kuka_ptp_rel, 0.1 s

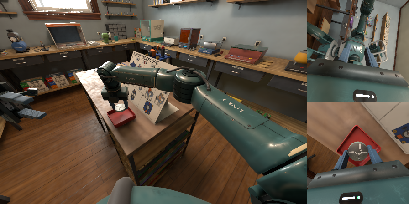R joints 92 -5 -93 52 -95 85 -111, 570 52 69, 16 -3 -99, -20 -98 -1, 57. L joints 51 57 -36 85 -19 101 -163, 391 241 249, -45 -89 0, -1 0 100, 42. Torso joints 274. Base. Head -13 38. Camera 113 -20 434, 77 -18 -61, -23 -97 0

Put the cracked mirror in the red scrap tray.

R: PTP_REL {A1 -0.82, A2 -0.14, A3 -0.41, A4 -0.09, A5 -0.45, A6 -0.76, A7 0.18}
R: GRIP(47.2)
L: PTP_REL {A1 0.00, A2 0.02, A3 0.01, A4 0.05, A5 0.00, A6 -0.03, A7 0.01}
